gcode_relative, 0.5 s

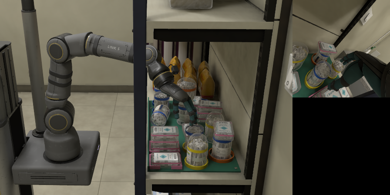R 496 -220 114, 21 -9 -97, 55 -81 19, 69, tips 13 -2 105, 18 80 105, 3 80 105. Base. Camera 399 -1247 631, -2 92 -40, 100 2 0

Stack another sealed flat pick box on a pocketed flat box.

G91 G1 X40.9 Y-6.7 Z7.1 A-8.1 B11.1 C15.0 S69.2
